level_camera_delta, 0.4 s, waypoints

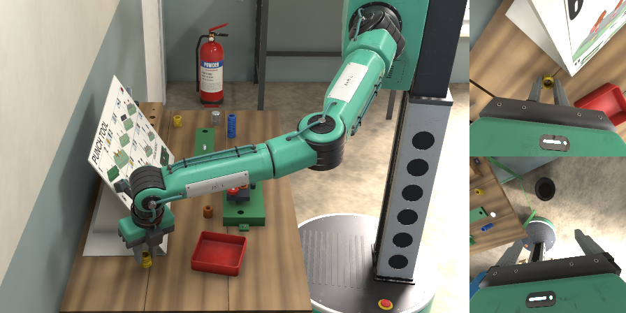R 35 626 2006, 0 100 0, 14 0 99, 110. L -182 919 1043, -11 98 17, 83 0 56, 24. Base. Camera 962, 1 53 85, 100 -2 0

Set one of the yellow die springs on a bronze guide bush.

R501499500 L571463534500471501476 B500500500
